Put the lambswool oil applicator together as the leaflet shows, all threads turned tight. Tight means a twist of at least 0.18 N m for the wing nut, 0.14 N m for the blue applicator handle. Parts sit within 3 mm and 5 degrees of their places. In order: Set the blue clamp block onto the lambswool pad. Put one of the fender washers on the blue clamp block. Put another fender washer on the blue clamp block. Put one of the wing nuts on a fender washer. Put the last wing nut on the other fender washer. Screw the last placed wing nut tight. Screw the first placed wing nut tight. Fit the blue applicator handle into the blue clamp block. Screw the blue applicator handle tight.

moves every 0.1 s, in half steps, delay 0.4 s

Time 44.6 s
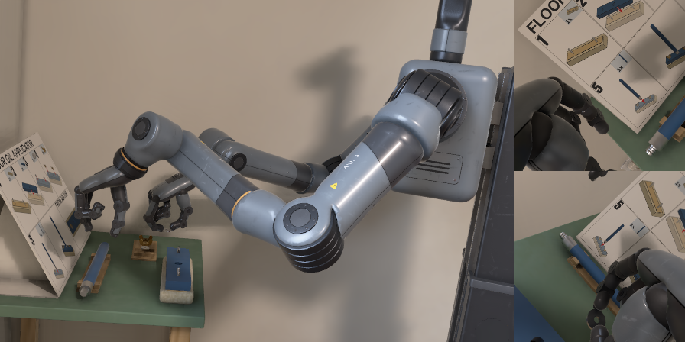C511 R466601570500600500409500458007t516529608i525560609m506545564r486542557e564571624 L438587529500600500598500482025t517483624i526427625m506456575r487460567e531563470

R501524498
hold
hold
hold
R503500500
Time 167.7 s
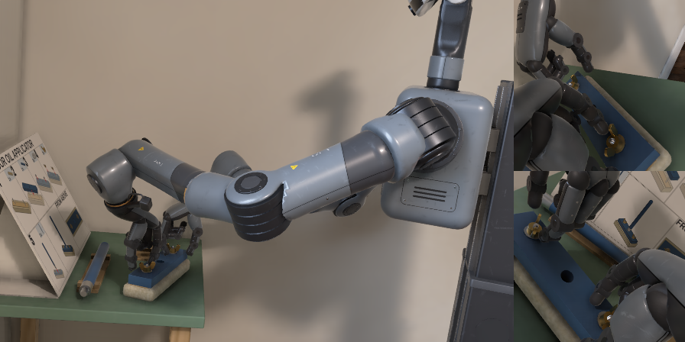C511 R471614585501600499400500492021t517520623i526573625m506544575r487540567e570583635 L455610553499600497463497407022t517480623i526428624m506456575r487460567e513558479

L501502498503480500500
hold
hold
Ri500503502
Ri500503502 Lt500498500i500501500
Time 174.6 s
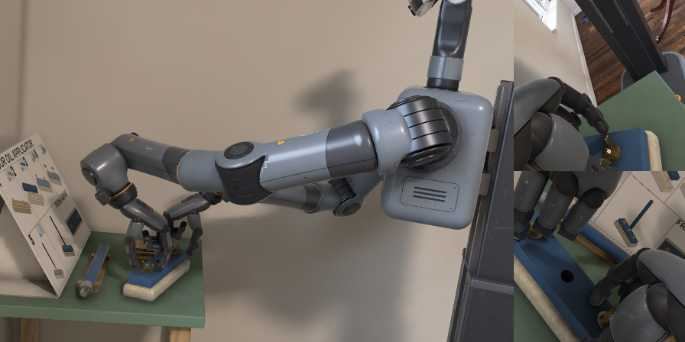C511 R471614585501600499400500492022t517520623i526573625m506544575r487540567e569583635 L458611555500600500403500477022t517480624i526427625m506456575r487460566e505549506

L493466496498478499500
Ri500503501 L488470493500468497500
L486476491501462498500
L486482488500464500500
Ri500503502 L488488490498472499500
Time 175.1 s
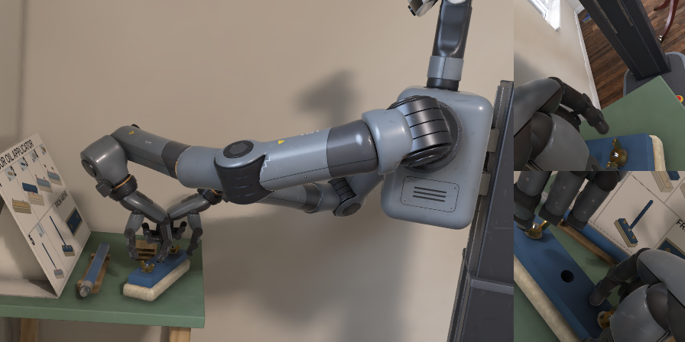C511 R471614585501600499400500492022t517520623i526573625m506544575r487540567e569583635 L457604554499600500405499470022t517480624i526427625m506456575r487460566e504548502

L491494495501482498500
hold
hold
L497502500498500499500
Ri500504500
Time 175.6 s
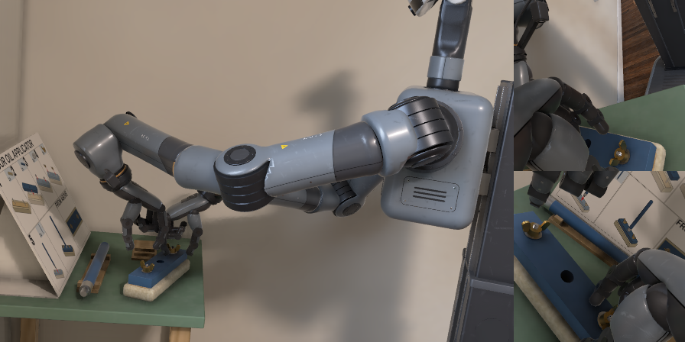C511 R471613585500600499400500492021t517520623i526572626m506544575r487540567e569583635 L455599552500600500417500445022t517480624i526427625m506456575r487460566e505549494

hold
Lt499504500i500494501m500500505r500500502
Lt499514501i501484502m500495523r500501516
Lt500525500i503474500m500471543r500486541
Lt501523499i502475497m500449542r497456551
Ri500504500 Lt501519497i502484497m500444524r495441536
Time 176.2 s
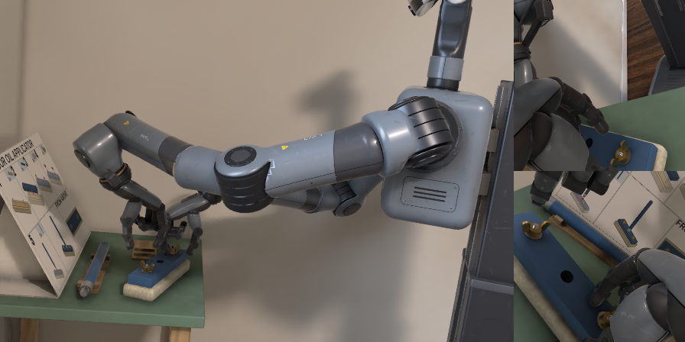C511 R471613585500600499400500492021t517520623i526573625m506544575r487540567e570583635 L455599552500600500417500444022t517481624i526427625m506456575r487460566e505549494

Lm500470506r496449512
Lm500484499
Lm500493499r499488498
L496504502500498500500t500498500i499507501m500503499r500502499
L491506505500486500500t500492502i499513501m500512500r501510500e499496492
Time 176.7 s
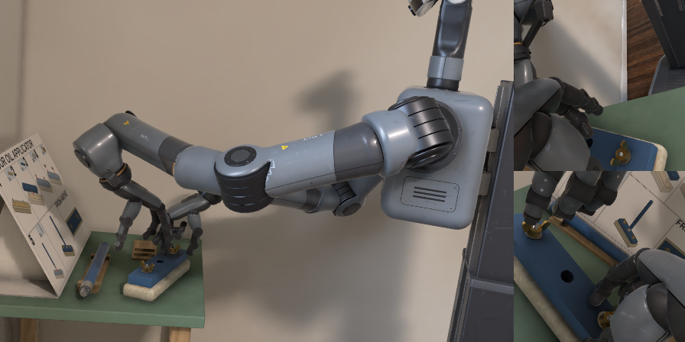C511 R471614585501600499400500492022t517520623i526573625m506544575r487540567e570583635 L455599552500600500417500444094t517510623i529395624m506403626r484412623e505549494

L485506508500472500500t500487501i499514500m500512500r501511500
L478506513500456500500t499484501i499512500m500512500r501512500
Ri500503502 L477510518500444500500i499512500m500512500r501511500
L473512519500436500500t500489500i499513500m500512500r501511500
Ri500503502 L472512521500432500500t500487500i499512500m500512500r501512500
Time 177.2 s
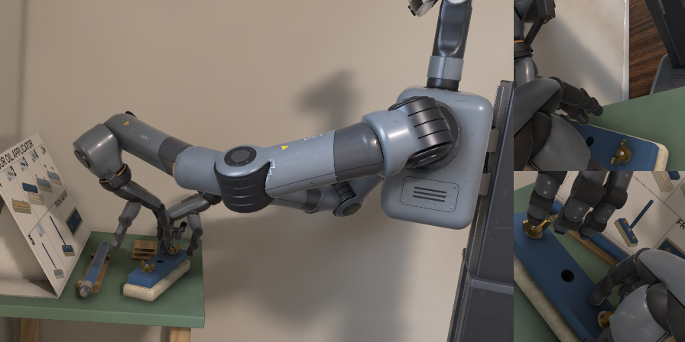C511 R471614585501600499400501492022t517520623i526573624m506544575r487540567e569583635 L454600553500600500421500439087t517508623i528405625m506403624r483402621e505549492

L471512523500430500500t500489500i500505500m500511500r501512500
R503520503 L472512521502430501500t500490500i500505500m500505500r500505500
R506502505504502493500 L474510522502430501500t500498500m500503500r500504500
R513482513502510494500 L474512522500430500500t500497500i500502500
R526470535501526496500i500501500 L474510522500430500500i500502500m500502500
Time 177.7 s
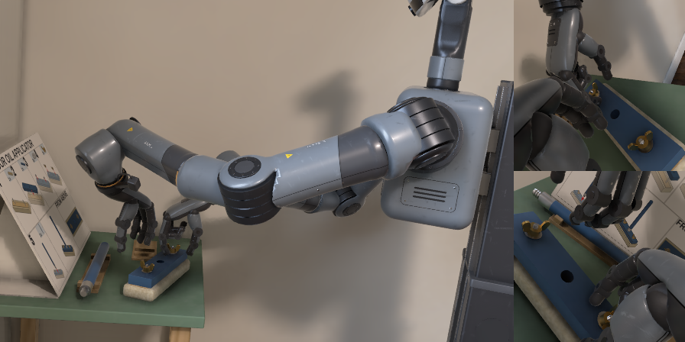C511 R471613585500600499400500492021t517520623i526572625m506544575r487540567e569583635 L448602558500600499465499406047t517487624i526424625m506422625r485420621e508554485

R546466554501540498500i500498499 L475508524502430501500t501490498i500506499m500504499
R559476567501544498500 L478508523500432503500t500499500i500499500m500501500
R560484568500540500500i500497499 L477510525499432502500i500498500m500499500
R548492555500532500500 L470512527499430502500
R532496540501524498500 L469516528499430502500
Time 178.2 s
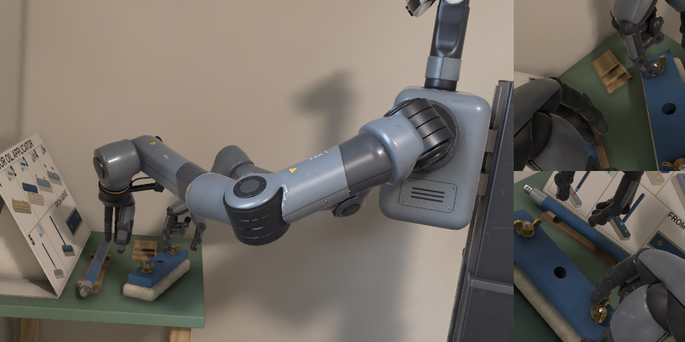C511 R475609589503600500400503505023t517520623i526576626m506544575r487540567e573584637 L440604563501600500529500404036t517480624i526428625m506427624r485426621e512559481

R516498521 L470516527499430502500
R505500507501504498500 L472516524499430502500e500514560
L476516522499430502500e500508562
L480516517497430503500
L486514514497436503500
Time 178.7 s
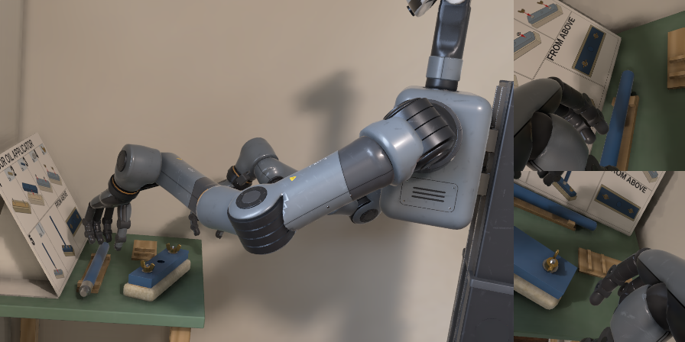C511 R487606604503600498406503534022t517520623i526573625m506544575r487540567e584587639 L433607570501600500580499440035t517479624i526427624m506427624r485426621e513565491

L488514511499444502500
L491524508499464502500
L494528508499482502500
L497520503
hold
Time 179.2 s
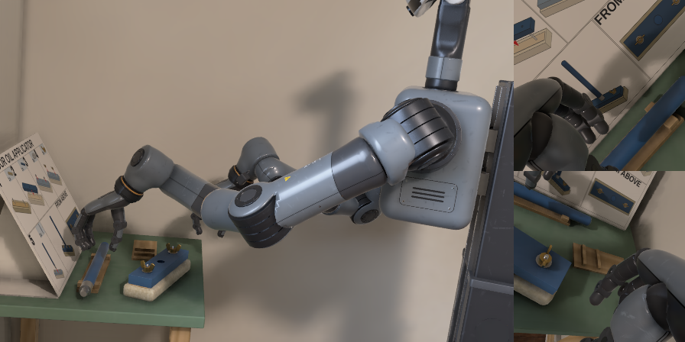C511 R487606604503600499406503534022t517520623i526573625m506544575r487540567e583587639 L428611575500600500600500498036t517479624i526427624m506427624r485426621e514566508

hold
L500500500
hold
L500502500
L500504500
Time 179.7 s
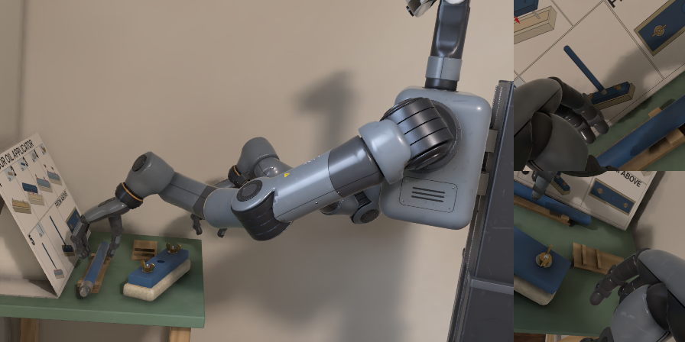C511 R487606604503600499406503534022t517520623i526573625m506544575r487540567e583587639 L426615576500600500599500510036t517479624i526427624m506427624r485426621e514565512

L498508499498498499500
L498510499
L499510502
L498510499
L498510499
L498510499
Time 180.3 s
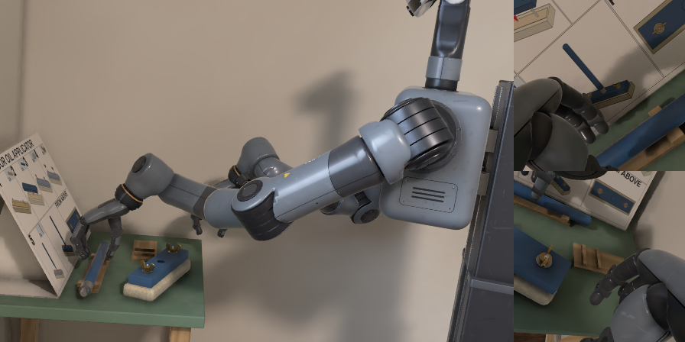C511 R487606604503600499406503534022t517520623i526573625m506544575r487540567e583587639 L426616575500600499599500511036t517479624i526427624m506427624r485426621e514565513

L500510500
L500510500
L502510501
L502510501
L501510498
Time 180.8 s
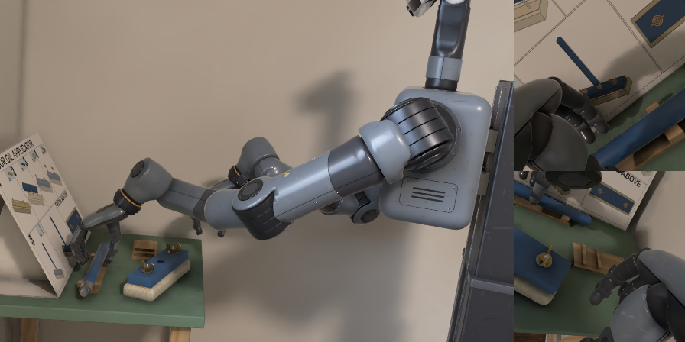C511 R487606604503600499406503534022t517520623i526573625m506544575r487540567e583587639 L426619575500600499599500511036t517479624i526427624m506427624r485426621e515566514

L501512498
L500512500
L500510500
L500508500
L500512500
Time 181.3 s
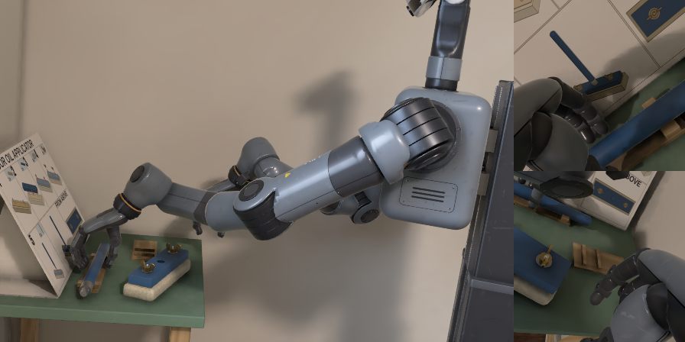C511 R487606604503600499406503534022t517520623i526573625m506544575r487540567e583587639 L426622575500600499599500511036t517479624i526427624m506427624r485426621e515566515

L500500500
hold
L500500500m500500501
hold
hold
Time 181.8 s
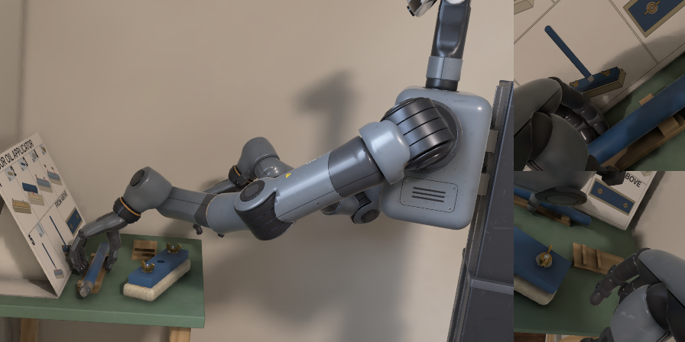C511 R488606604503600499406503534022t517520623i526573625m506544575r487540567e583587639 L426624575500600499599500511036t517479624i526427624m506427624r485426621e516566515

hold
L500496500t500496500i500502501m500501500r500504500
L500494500t500494500i500504501r501506500
L500494500i500505500
Lt500495500i499507500r501506500
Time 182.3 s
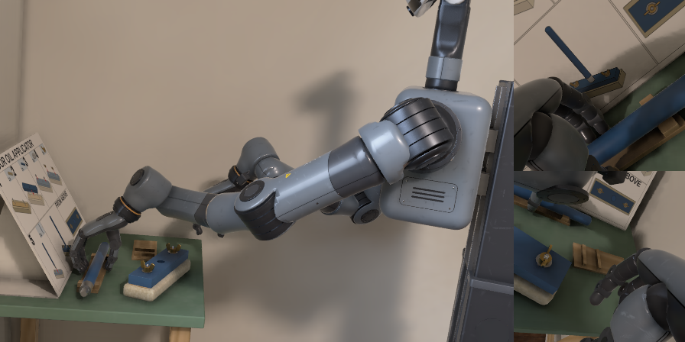C511 R488606604503600499406503534022t517520623i526573625m506544575r487540567e583587639 L426623576500600499599500511036t517480624i526427624m506426625r485426621e516566515

L500498500t500496500i499507500r501506500
Lt500496500i499506500r501506500
Lt500499499i500503499m500501499r500501499
Lt501488497i499507498m500504499r500503499
Lt502476492i499512495m500507498r500504499
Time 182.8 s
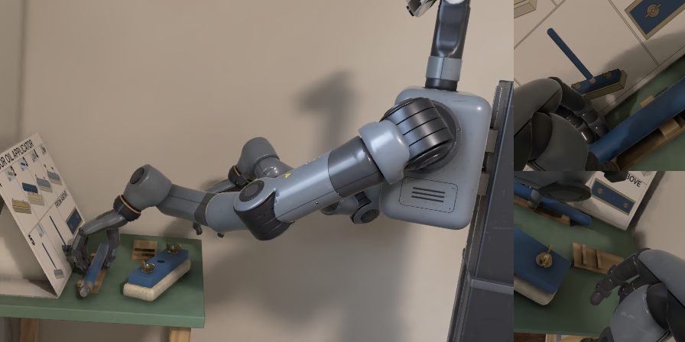C511 R487606604503600499406503534022t517520623i526573625m506544575r487540567e583587639 L426622576500600499599500511026t517473624i525434625m506427625r486434621e515566515

Lt503470489i499516494m500509498r500504499
Li499517494m500506498r500505498
Li498519493m500504499r500506498
hold
hold
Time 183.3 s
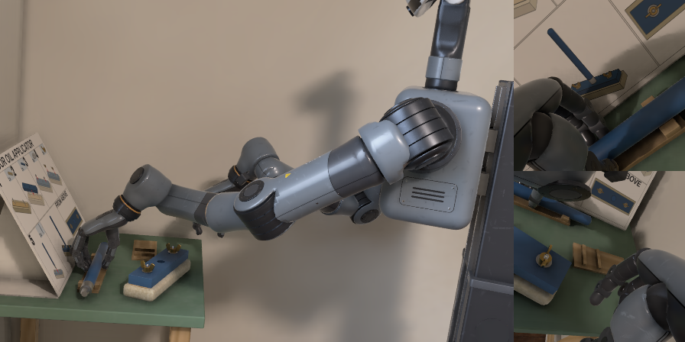C511 R487606604503600499406503534022t517520623i526573625m506544575r487540567e583587639 L426622575500600499599500511020t517470623i525436625m506433623r486436622e515566515

L501498498t504472489
L504496498
hold
hold
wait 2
L503480500503500500500
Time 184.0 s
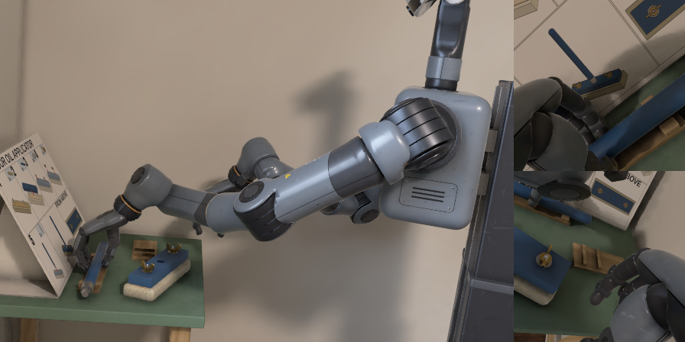C511 R487606604503600499406503534022t517520623i526573625m506544575r487540567e583587639 L426622575500600499599500511018t517470623i525436625m506434623r486435621e516566514

L504462498507502501500
L511452496522510502500
L519448490537520499500
L531438484548524498500
R500496497 L541426485552526499500
R500482497500502500500 L546426486554526495500e533520410
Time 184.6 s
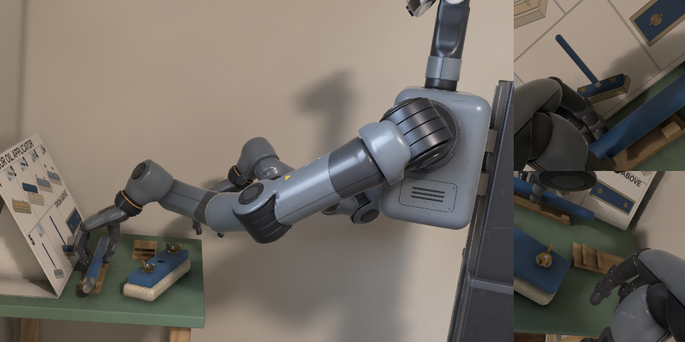C511 R487606604503600499406503534022t517520623i526573625m506544575r487540567e583587639 L427617576500600504600500510018t517470623i525435625m506434623r486435621e516568508

R495466491502506501500 L544430487553528492500
R478464466500508503500 L541436488553528489500
R462472440500510503500 L540440486553528487500
R450488419502510501500 L537442487552528484500
R444504411502510501500 L539440488552528481500
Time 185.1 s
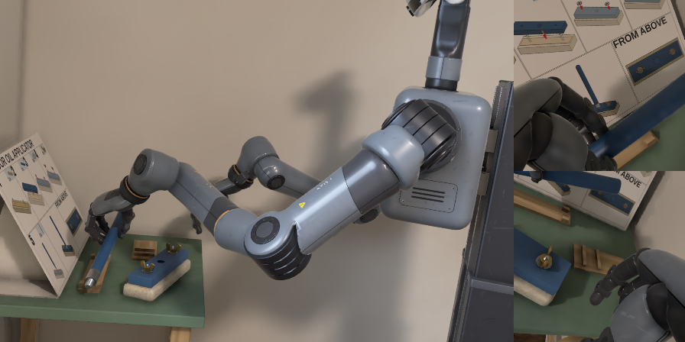C511 R487603603503600499407503535022t517520623i526573625m506544575r487540567e581587638 L437600574507589546599499486018t517470623i525436625m506434623r486435621e524575484

R450524419500510503500e442484451 L539438491552528478500
R465542439500512503500e457480477 L540438492550528477500
R480550468e480488493 L544438495549528473500
R493544489500504503500 L544444495547528472500
R500526500 L537460497543526471500
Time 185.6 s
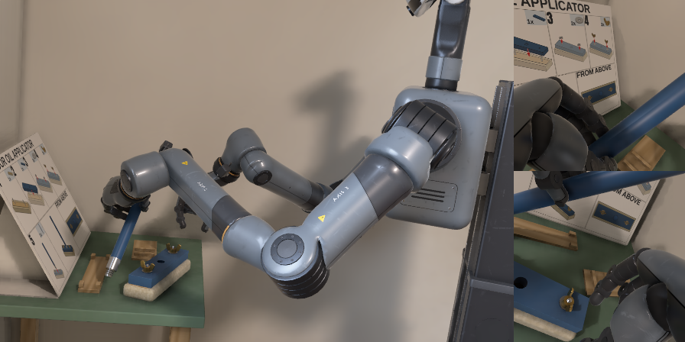C511 R476600585501600500410501544022t517520623i526573625m506544575r487540567e564584624 L449583572533556576592499461018t517470623i525436625m506434623r486435621e529577475

L525480498539524472500
L517504498527516481500
R500500500 L510520501513508490500
L506518499504504495500
hold
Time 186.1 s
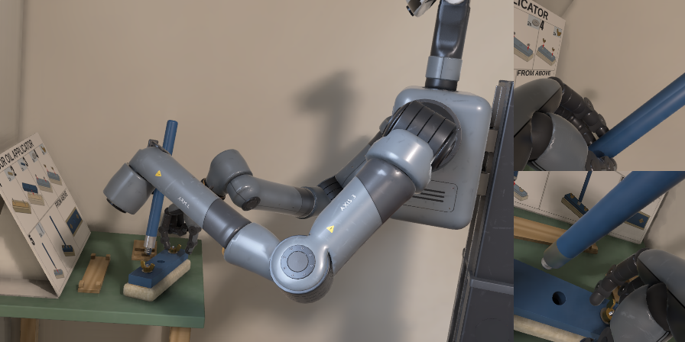C511 R472610579500600500413500549022t517520623i526573625m506544575r487540567e562583623 L461568570560512579580499440018t517470623i525436625m506434623r486436621e532580480

hold
hold
R500502500
R500514500
R501524498
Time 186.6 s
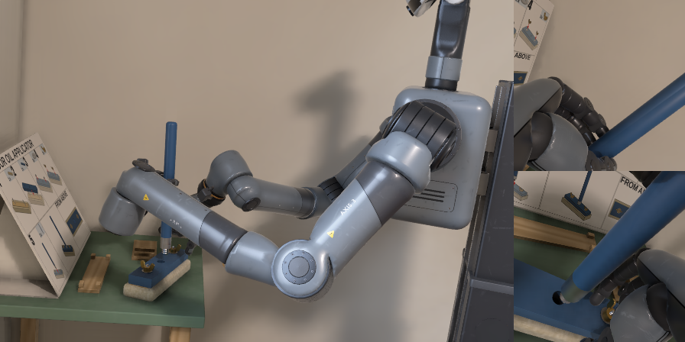C511 R472610579500600500413500549022t517520623i526573625m506544575r487540567e562583623 L463571570565500576576500435018t517470623i525436625m506434623r486436621e532582482

R503520500
hold
hold
hold
R500502500 L500502500
R501506498 L500506500499500502500
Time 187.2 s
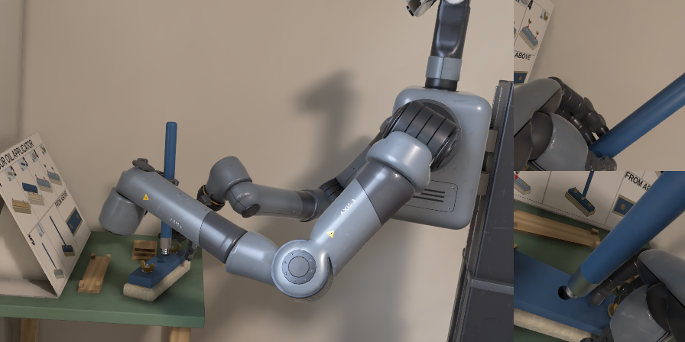C511 R472613579500600500413500548022t517520623i526573625m506544575r487540567e563584623 L463571570565500576576500435018t517470623i525436625m506434623r486436621e532582482

R501508498 L500510500497500503500
R503512500 L499510502497500503500
R503516500 L499510502497500503500
R503518500 L497510503
R504520498 L495510503
R504522498 L493510505
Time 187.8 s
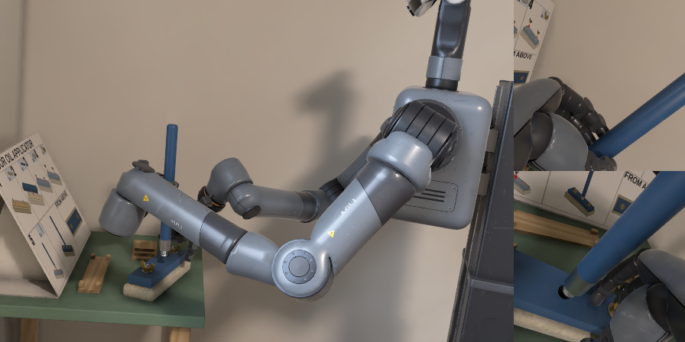C511 R472614579498600500413499549022t517520623i526573625m506544575r487540567e564584623 L463572570565502576576500435018t517470623i525436625m506434623r486436621e532582482

L492510504
R501524498 L492510504
L492510504
L493510505
R504524498 L492510506
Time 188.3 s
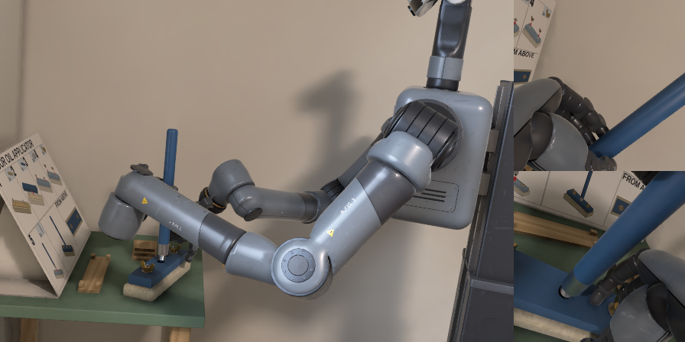C511 R472614579497600500413497549022t517520623i526573625m506544575r487540567e564584623 L462575571565503576576500435018t517470623i525436625m506434623r486436621e532582484

Ri500499501 L497502503
hold
Ri500497501
L495502506
R503526500
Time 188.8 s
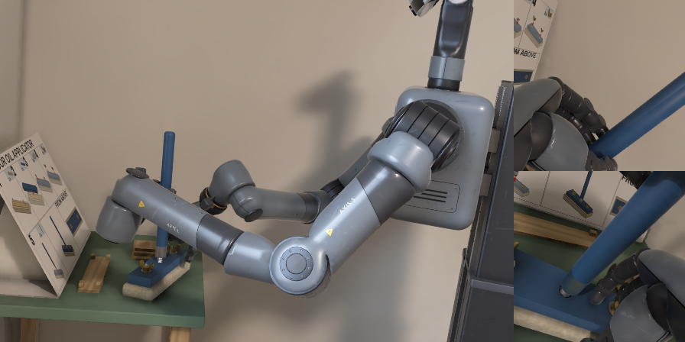C511 R472614579496600501413496549023t517520623i526575625m506544575r487540567e564584623 L461576571565503576576501434018t517470623i525437625m506435623r486436621e531581485

R501526498 L495502503
Ri500497500
hold
hold
hold
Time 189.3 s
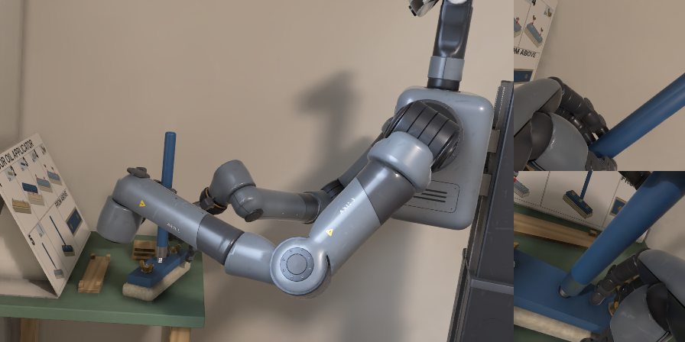C511 R472614579496600501413496549022t517520623i526574625m506544575r487540567e564584623 L462576571566503575575501434018t517470623i525437625m506435623r486436621e531581484

R503526500 Lt502479493i499513496r500504499
Ri500497499 Lt501493498i500504499m500501500r500501500
L495502506t500501500i500499500m500499500r500499500
Li500498500m500498500r500498500
Lt500500499i500497500m500497500r500497500
Lt500500499i500497500m500497500r500497500
L497502503t501504499i501494500m500494500r499493500
Ri500497501 Lt501508500i501490500m500490501r499490500
Lt501509500m500492501
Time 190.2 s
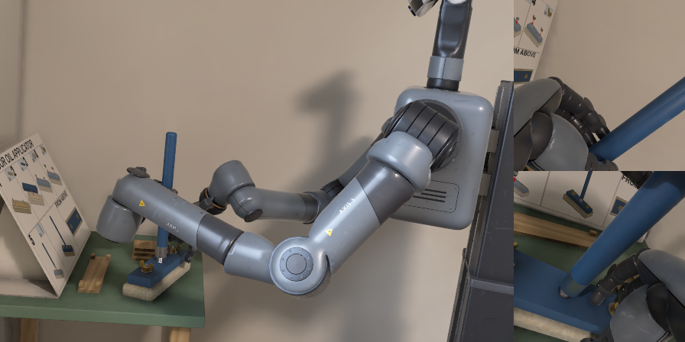C511 R472614579496600501413496549022t517520623i526573624m506544575r487540567e564584623 L461576571565503576576501435024t516475624i525435625m506434623r486435621e531581484

Lt500505501m500497501
Lt500501500
Lt500498500
L497498500
L497478500
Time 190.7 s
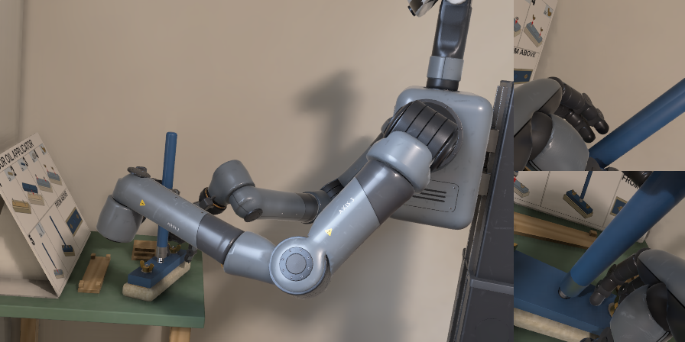C511 R472614579496600500413496549021t517520623i526572625m506544575r487540567e564584623 L461576572565503576576501435043t517483623i526425625m506424624r485424621e531581485

L496452499
L496424499
L494404501
Ri500498500 L494388501
L496380499498496499500
L497380497485476496500
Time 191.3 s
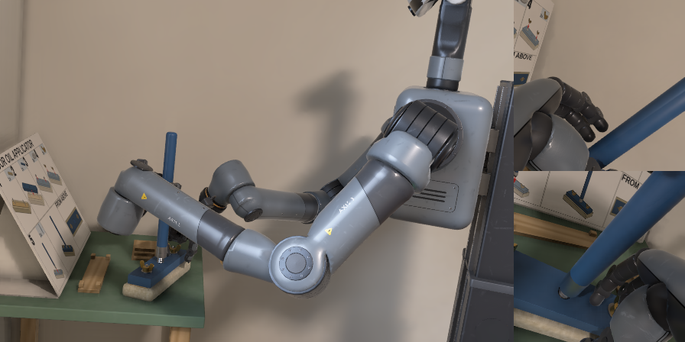C511 R472614579496600500413496549021t517520623i526572625m506544575r487540567e564584623 L461569572565503576576500435042t517482623i526424625m506424624r485423621e530580483

L501382496471454491500
R506526499 L511386496462446489500e480430421
L516390500456446487500e461414450
L520404507449444483500e443394478
L529416509439442480500e428368505
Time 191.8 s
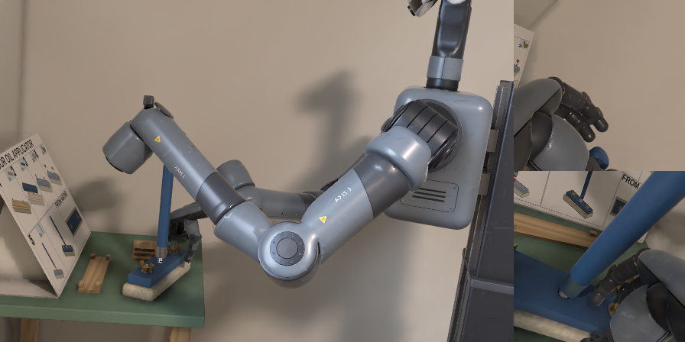C511 R472614579496600500413497549021t517520623i526572625m506544575r487540567e564584623 L461538572556509583583494445042t517482623i526424625m506424624r485423621e525571472

L542436509434442479500
Ri500498501 L555454509433444478500
L556476510434448476500
L554490514437452479500e465360588
L537500515441456480500e493342567
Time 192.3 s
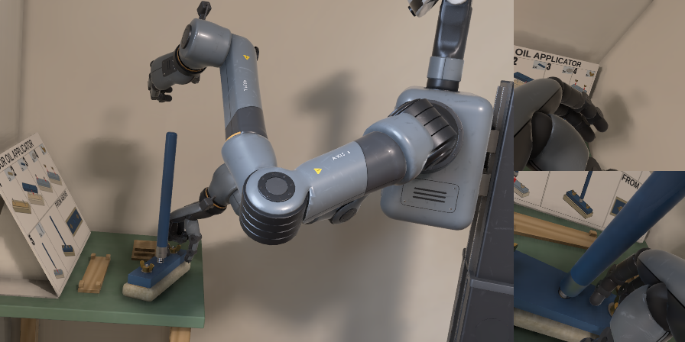C511 R472614579496600500413496549021t517520623i526572625m506544575r487540567e564584623 L467512572513546588595469502042t517482623i526424625m506424624r485423621e509540468

L504500511446454481500e519324558
Ri500499500 L474500507449452481500e543326564
L456506505453448482500e555348584
L446516505457440483500e564376611
L446532505462436484500e563414631
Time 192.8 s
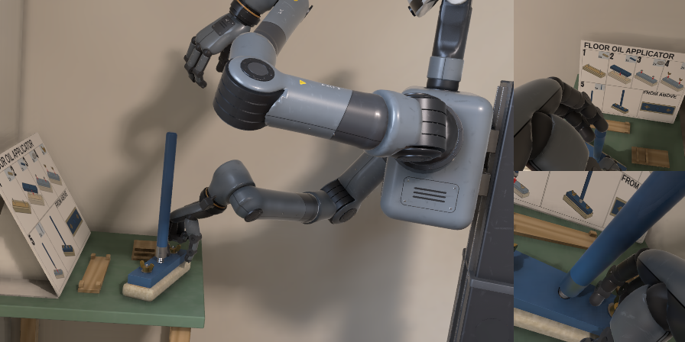C511 R472614579496600500413496549021t517520623i526572625m506544575r487540567e564584623 L480509574492586551573470561042t517482623i526424625m506424624r485423621e503499487

L453552503470432486500e557456641
L462572502476428488500e550494646
L474586500485426490500e532530628
L484592500494430492500e519550599
L491584498498452496500e502544557
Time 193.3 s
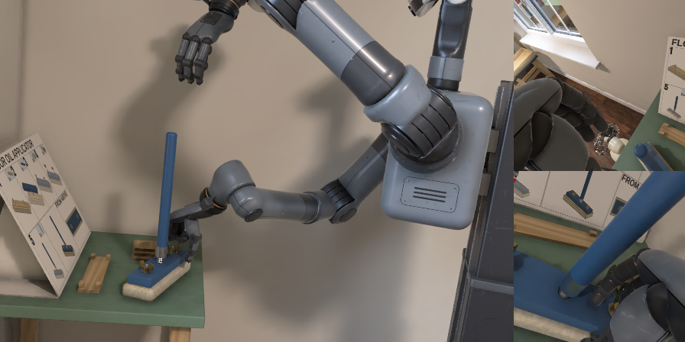C511 R472614579496600500413496549022t517520623i526573625m506544575r487540567e564584623 L469514574493599510525492597042t517482623i526424625m506424624r485423621e519471517

L494562498501474498500e495526519
Ri500499500 L497534497
hold
hold
hold
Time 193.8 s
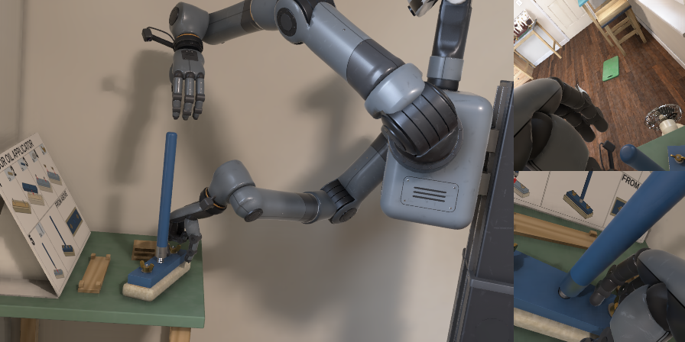C511 R472614579496600500413496549021t517520623i526572625m506544575r487540567e564584623 L465535574499600499469501595042t517482623i526424625m506424624r485423621e522480539

L494502501
Lr500501500
L490512497t500499500i500502500m500501500r500505500
L482528490t500492500i500504500m500502500
L482542487501500498500t500498500i500502500m500502500r500502500
L488546493t500496500i500503500r500501500
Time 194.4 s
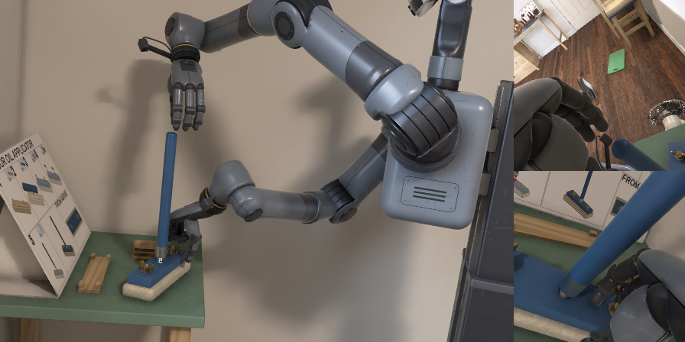C511 R472614579496600500413496549022t517520623i526573625m506544575r487540567e564584623 L465537574500600500467500594042t517482623i526424625m506424624r485423621e522481539

L494536498t501486497i499509498m500505499
Lt500497500i500502500m500501500
Ri500499501 Lt500490498i500506499m500504499
L496502499t499508501i500496501m500499501
Lt499509502
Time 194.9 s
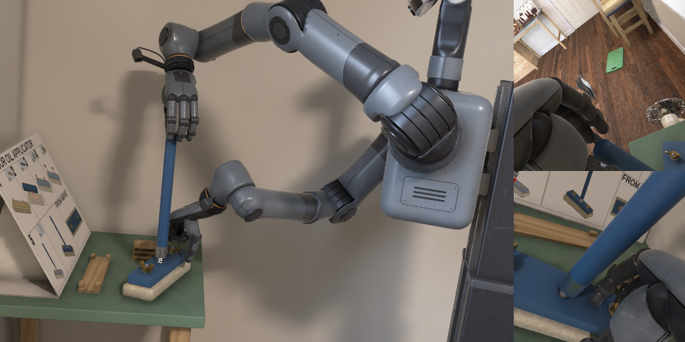C511 R472614579496600500413496549022t517520623i526573625m506544575r487540567e564584623 L463545572500600500467500594034t517477623i526428625m506427624r485428621e519483538

Lt499510502m500499501
Lt500503500
L492504501t500499499
hold
hold
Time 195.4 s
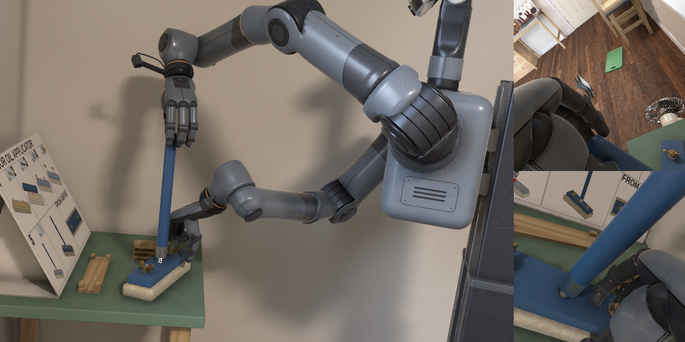C511 R472614579496600500413496549022t517520623i526573625m506544575r487540567e564584623 L463546572500600500467500594035t516480624i526429625m506428625r485428621e519483538

Lt500499500
hold
Lm500501500r500501500
L494504501t500496500i500505500m500506500r501506500
Lt500496500
Lt500496500i500505500m500506500r501506500
Lt500496500i500505500m500506500r501506500
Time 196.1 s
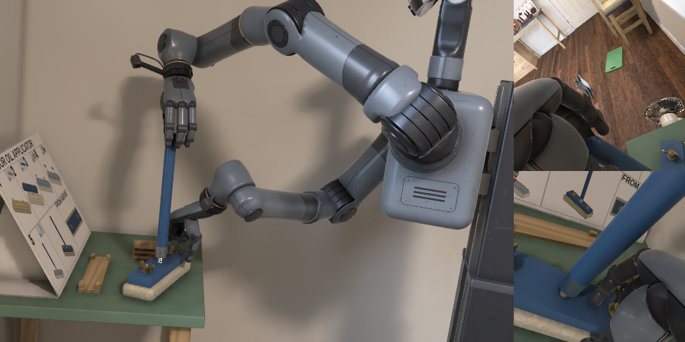C511 R472614579496600500413496549022t517520623i526573625m506544575r487540567e564584623 L463547572500600500467500594033t517478623i526429625m506429625r485428621e519484538

L497502500500502500500t500496500i500505500m500506500r501506500
Li500505500m500501499r501506500
Lt500501500i500505500m500500499r501506500
L494502501500502500500t500496499i500502499m500503499
L494502501500506500500t501489498i500505498m500506499
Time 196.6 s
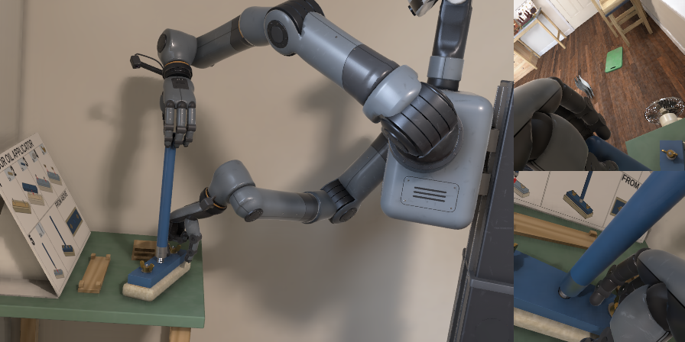C511 R472614579496600500413496549022t517520623i526573625m506544575r487540567e564584623 L463547572500600500467500595019t517473623i525436625m506437625r486438621e519484538

L496502502501510498500t501485496i499507497m500507498
L496502502501536498500m500506498
L493504502500572500500i499508498m500507498r500501500
L494502501500594500500
L496502502501602498500t502485496
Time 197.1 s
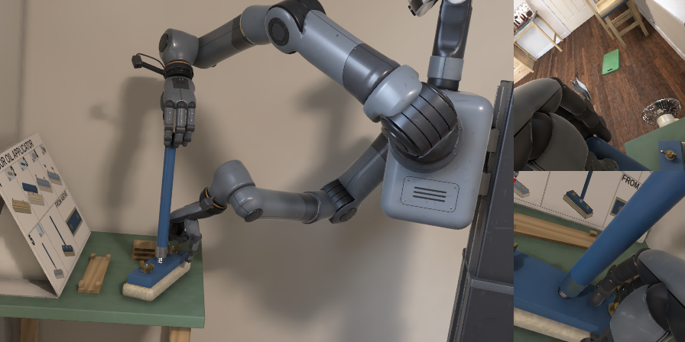C511 R472614579496600500413496549022t517520623i526573625m506544575r487540567e564584623 L463547572500600500472500596016t517471623i525438624m506438625r487444621e519483537

L496502502501602498500t502483495i499509497m500508497
L496502502501602498500t502481494i499510497
L496502502501600498500
L496502502501600498500
L496502502503602500500i499510496
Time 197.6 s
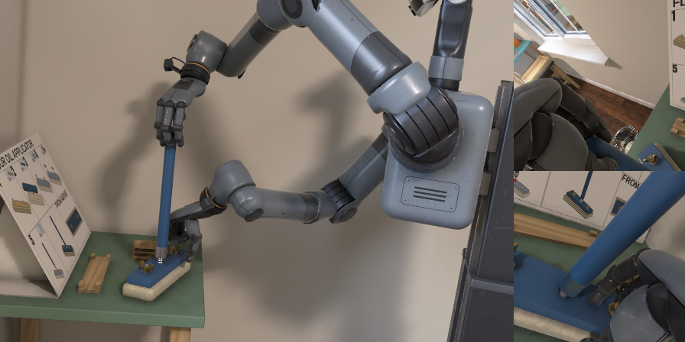C511 R472614579496600500413496549022t517520623i526573625m506544575r487540567e564584623 L462547572500600500551500586016t517471623i525439625m506438625r487445621e524468525

L497502500503602500500
Ri500499500 L499502502501602498500
L499502502503602497500
Ri500499500 L499502502503602497500
L499502502501600498500
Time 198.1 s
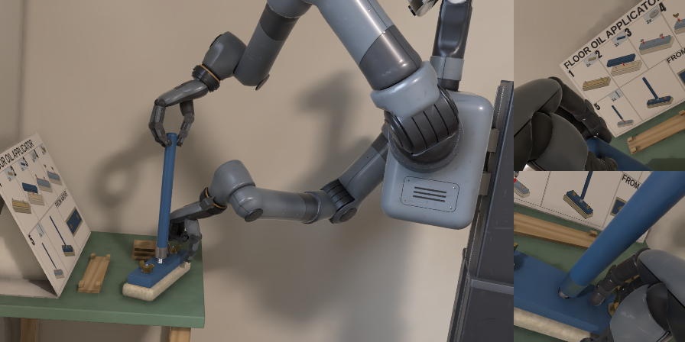C511 R472614579496600500413496549022t517520623i526573625m506544575r487540567e564584623 L463547573500600499600501508015t517471623i525440624m506438625r487445621e525463500

L499502502501600498500
L496502502501600498500
L496502502500604500500
L497500500500606500500
L497500500501604498500
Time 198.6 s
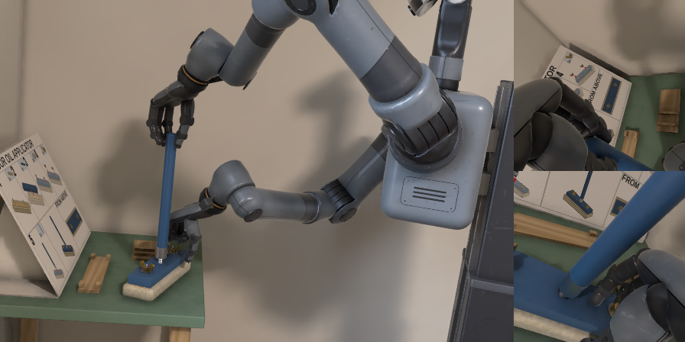C511 R472614579496600500413496549021t517520623i526572625m506544575r487540567e564584623 L463547573499600499566500425015t516471623i525440624m506438625r487445621e520473479

L496500502500604497500
Ri500499501 L496500502500604497500
L497500503500606497500
L497498503501606498500
L496498502500604500500
